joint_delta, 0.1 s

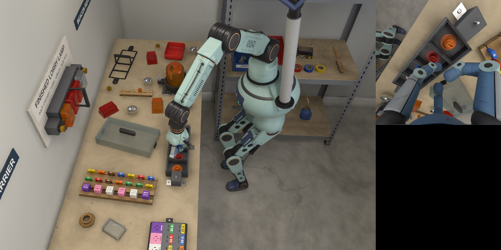R joints -41 44 78 -8 52 42, 436 394 94, 2 -1 -100, 100 7 2, 9, tips 0 0 147, 17 10 108, -16 9 109. Torso joints 271. Base. Camera 506 1306 1323, -8 -65 -76, -99 12 0

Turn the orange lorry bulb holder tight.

R487545447505510480501t500501500i500500500m500500500 B500500500
